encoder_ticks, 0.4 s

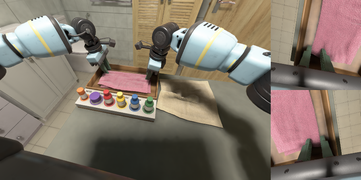R joints 127 6 -90 65 93 -78 148, 626 30 35, 12 21 -97, 99 0 12, 24. L joints 128 43 -92 81 -82 79 -53, 627 250 35, 11 -20 -97, -99 0 -11, 24. Torso joints 297. Base. Head 11 49. Camera 224 15 375, 65 13 -75, 20 -98 0
3491,2120,1025,2785,3104,1162,3732,24,3504,2540,1004,2975,1115,2948,1445,24,297,0,0,2048,2178,2603

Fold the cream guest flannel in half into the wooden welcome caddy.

3542,2174,1069,2830,3140,1091,3730,46,3572,2500,1014,2969,1159,3008,1484,46,298,0,0,2048,2176,2603
